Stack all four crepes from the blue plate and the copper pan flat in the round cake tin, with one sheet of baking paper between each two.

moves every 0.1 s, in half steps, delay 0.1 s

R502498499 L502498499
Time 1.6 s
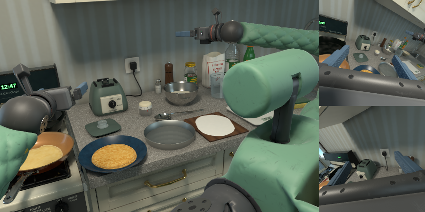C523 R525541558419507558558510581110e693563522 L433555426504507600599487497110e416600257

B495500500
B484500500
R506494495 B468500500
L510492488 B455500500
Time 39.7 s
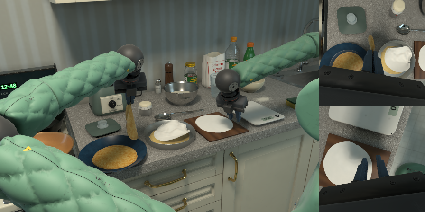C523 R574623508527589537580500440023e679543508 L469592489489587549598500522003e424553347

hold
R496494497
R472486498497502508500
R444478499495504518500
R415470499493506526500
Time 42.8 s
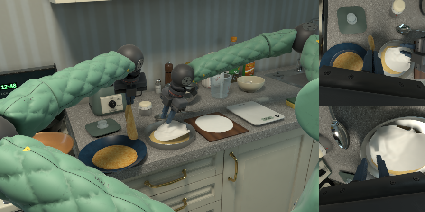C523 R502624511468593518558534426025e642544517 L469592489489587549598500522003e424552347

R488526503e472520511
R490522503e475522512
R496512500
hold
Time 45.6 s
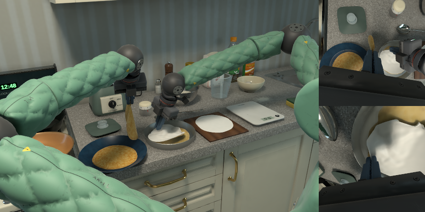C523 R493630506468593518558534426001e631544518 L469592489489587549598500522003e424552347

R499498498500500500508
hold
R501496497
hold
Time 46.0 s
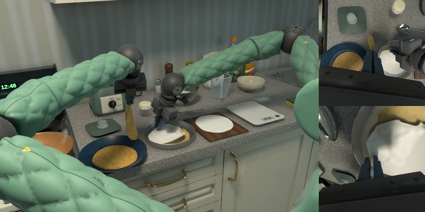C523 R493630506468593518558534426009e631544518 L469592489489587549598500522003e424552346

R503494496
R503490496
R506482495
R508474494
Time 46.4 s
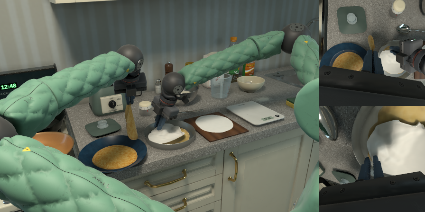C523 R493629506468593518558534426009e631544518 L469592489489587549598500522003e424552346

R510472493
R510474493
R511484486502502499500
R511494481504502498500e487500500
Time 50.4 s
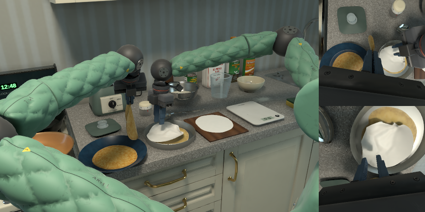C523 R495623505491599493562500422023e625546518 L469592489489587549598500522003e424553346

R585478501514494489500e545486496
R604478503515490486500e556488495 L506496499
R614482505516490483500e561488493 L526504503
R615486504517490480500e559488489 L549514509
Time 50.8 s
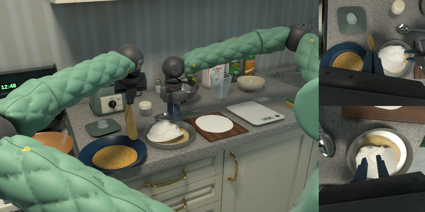C523 R513619505499600502566502425023e636543517 L469592489489587549598500522003e424552347

R615492504519488480500e557490490 L571526514
R614498505521488479500e556494491 L579534517
R614500505521490479500e557498490 L579546517
R615502504521490479500e559502489 L576554514
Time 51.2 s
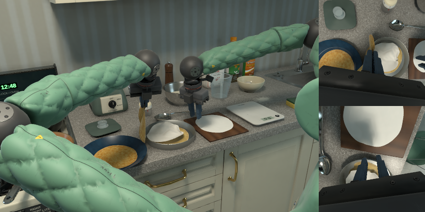C523 R536618506512598516572503431023e651540514 L484599492489587549598501522003e427551354

R614502502521488479500e562504490 L573558513
R612506501519488480500e560508491 L572560511
R610512502515490481500e564518493 L571562512
R601516502513494485500e564528495 L569562513
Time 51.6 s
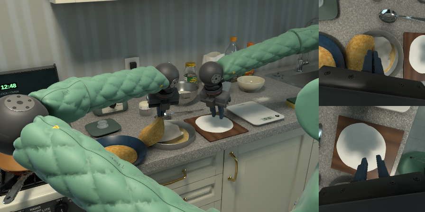C523 R559620507523593530578502437023e666540511 L499611495489587549598501522003e431552365

R578516500510496488500 L569560513
R555512498507496492500 L568562511
R528504498 L558554510
L548550508e519522553
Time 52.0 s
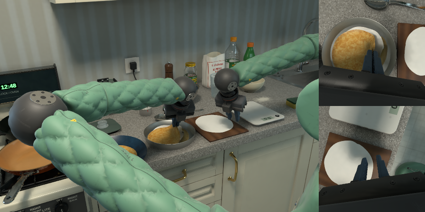C523 R574623508527589537580500440023e678545509 L513624499489587549598501522003e435555377

L531538505e515518540
L521526501e509516527
L508512498e503514516
hold
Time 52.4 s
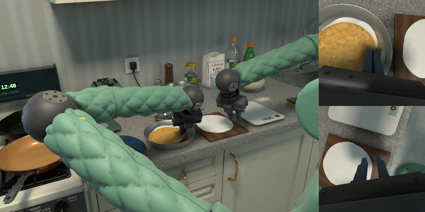C523 R574624508528589537580500440023e679545509 L519632500489587549598500522003e438557385

hold
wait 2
L501496497500500500519
L501494497
L501490497
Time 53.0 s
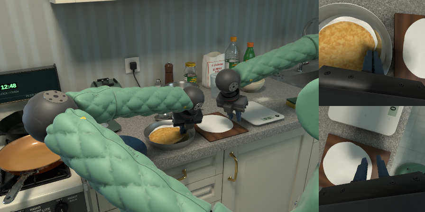C523 R574623508528589537580500440023e680545509 L519632500489587549598500522003e439557385

L498484496500502500500
L493464495500508500500
L486442494500516500500
L467436487502526499500
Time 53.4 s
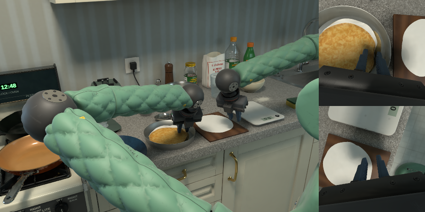C523 R574624508528589537580500440023e680545509 L518629500490587549598501520022e438556384

L448442481501532497500
L432462475499536498500e451530431
L425480474500538500500
L420490472500538500500
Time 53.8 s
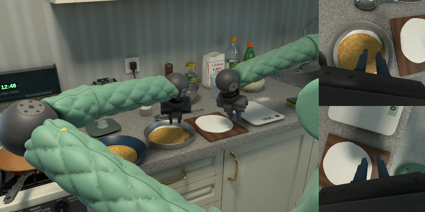C523 R574623508528589537580500440023e679545509 L509618497501587550600500498022e430558371

L414494471499540498500
L411494468499540498500
L413496467500540500500
L414496469500538500500e470552448
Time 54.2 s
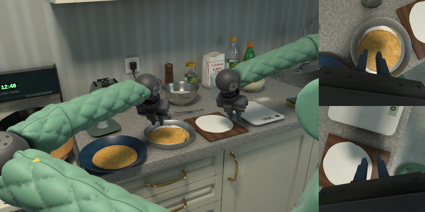C523 R574623508528589537580500440023e680546509 L492617491515587547596499471022e420569356

L414496469500540500500
L412498470500540500500
L410502466500540500500
L410508466499534498500
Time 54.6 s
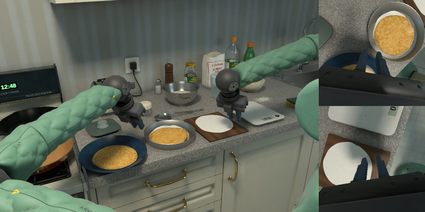C523 R574623508528589537580500440023e680546509 L473617485528587541584499446022e414579345

R498496496 L402514463499532498500
R491496491 L403520465500528500500e489540472
R482498486 L406522466500526500500e491536478
R480498485 L427520473500520500500e495528489
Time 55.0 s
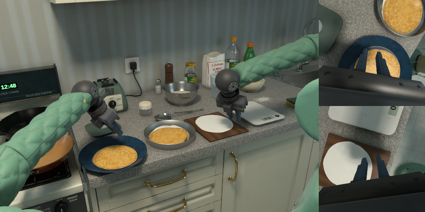C523 R573623508528589537580500440023e679545509 L454620479537587533569498428022e411588337

R480498487 L447514482500516500500
R489496492 L473506491
L493500495
hold
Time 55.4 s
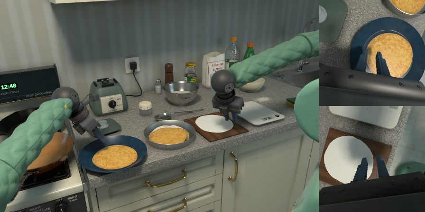C523 R569623505528589537580500440023e675543509 L442624475541587529560498420022e410592334

hold
hold
L499498498
Le502494508
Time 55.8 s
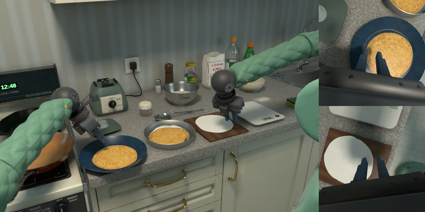C523 R570623505528589537580500440023e675543510 L442624475541587529561498421022e410592334

Le504474509
Le507458505
Le509452505
Le510454506
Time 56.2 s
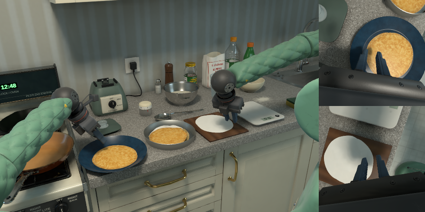C523 R570623505528589537580500440023e674543510 L442624475541587529561498421022e411586333

Le511454508
Le512454510
Le512458510
hold
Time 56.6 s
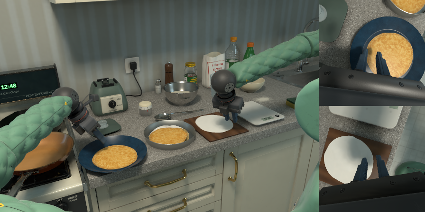C523 R570623505528589537580500440023e674543510 L442624475541587529561498421022e413576332

hold
hold
R497516504 L505516502
R497532508e475516517 L512534507
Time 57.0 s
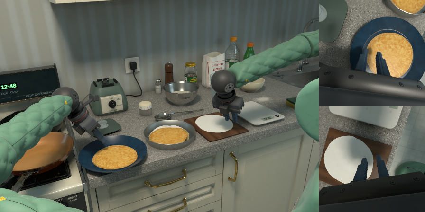C523 R570624506528589537580500440023e674543510 L442624475541587529561498421022e414573332

R495538509e474518519 L513540509
R497530508e476514514 L511532508
R498522505e480510510 L508522503
R500512500e484508508 L504514500
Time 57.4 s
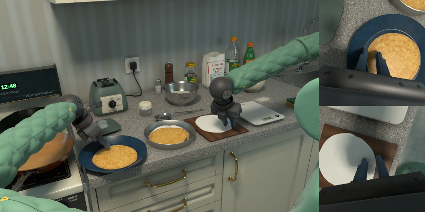C523 R569631508528589536580500439023e672545512 L445632477541587529561498421022e414575334

L502504499
hold
hold
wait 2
L501502497
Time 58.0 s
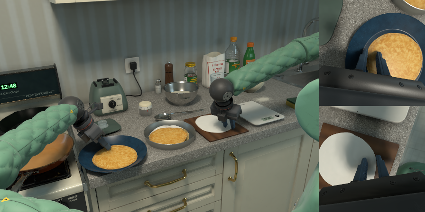C523 R569632508528589537580500440023e672546512 L445633477541587529561498421022e414576335

R500502500500500500493 L503502496500500500493
R496502502 L505502496
R495500503500500500486 L504502494500500500487
R495500503 L504502494
R495502503499500498495 L505502491501500502495
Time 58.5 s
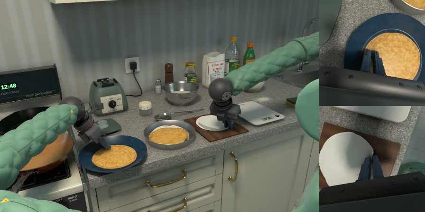C523 R568632508527589537580501440008e671545512 L445633477541587529561498421007e414576335

R494502505 L506502490
L505502493500500500500
R498502501
hold
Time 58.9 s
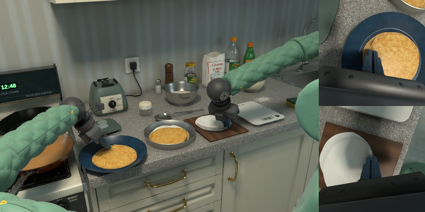C523 R567632509528589537580500439002e669545513 L446633476541587529561498421002e413576334

L501502497
hold
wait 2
R498474501 L507478492500494500506
R495444504500498500500 L516452488500488500500
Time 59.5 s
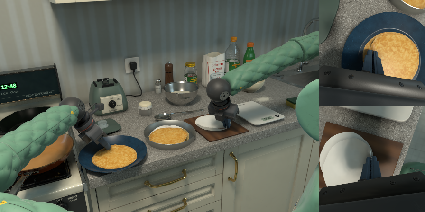C523 R567632509528589537580500440002e669545513 L446633475541586529561498421002e413576333

R491412504501496502500e504476485 L524422481501482502500
R489394505501496502500e503474483 L527404478501478502500
R488386508500496500500e498468481 L528392484500476500500e517442485
R486390507500496500500e490466480 L524400495500474500500e518444496
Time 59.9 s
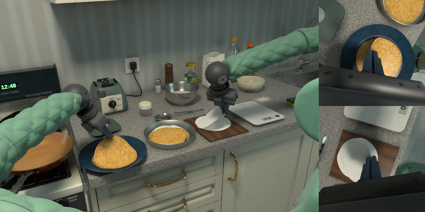C523 R564614511527589537581500441002e672540509 L451617472536587535571499430003e415569328

R474396506502494499500e479462484 L519414506500470500506e520446504
R464408500502488499500e469464486 L514432515500464500500
R456434492502478499500e465474493 L509444522501462502500
R453458490502468499500 L510448529501462502500
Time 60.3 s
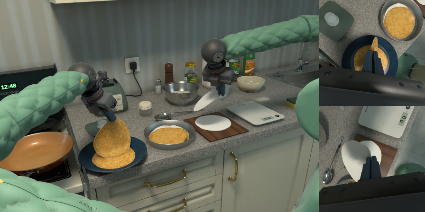C523 R559595512525589539585500447002e671533505 L454601474527587542585498447003e419556326

R446476486502462499500 L512452534501462502500
R442486482501460502500 L512458539501464502500
R438488479501460502500e455494509 L515466548501468502500
R438488479500460500500e454498511 L519474562501472502500
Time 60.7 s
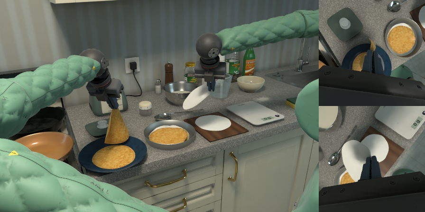C523 R547590509513588545596500471002e665529503 L456592482515587547596500471003e425545330

R438492481502460499500e454500511 L525490574501480502500
R435496481503460501500e452500510 L527506583500486500500
R425500479501460502500e444502512 L524512568502490499500
R413506476501460502500e431502514 L517508549503492501500
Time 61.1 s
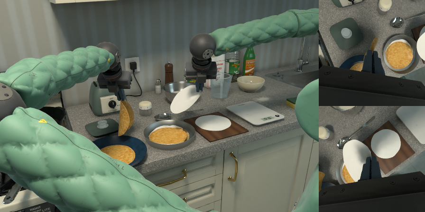C523 R534589506501588548600500499002e658528505 L461592498508587548599500484003e432538344

R405516475500462500500e421506516 L508502521
R405520475502464499500e418508515
R422518482501470502500
R445514487501478502500
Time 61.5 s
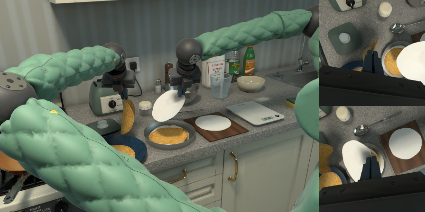C523 R515593501489588547597499525002e644528507 L463593502506587549599501487003e434537351

R473504495
R492500497
hold
hold
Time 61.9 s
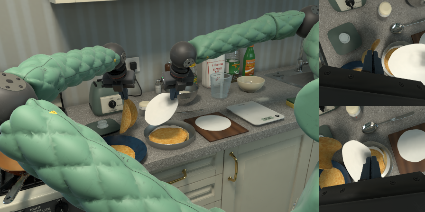C523 R510595501485587546595500531002e639528507 L463593502506587550599501487003e434537351

hold
R501498497500498500500
hold
hold
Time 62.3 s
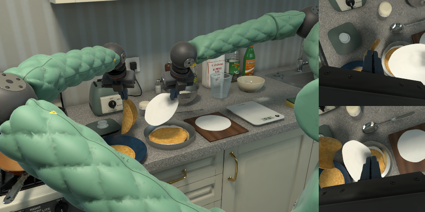C523 R510595501485588546595500532002e639528507 L463593502506587549599501487003e434537351

hold
hold
hold
hold
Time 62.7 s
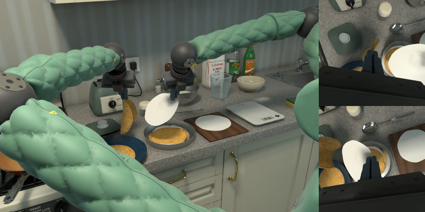C523 R510595501485588546595500532002e639528507 L463593502506587549599501487003e434537351

hold
hold
hold
hold
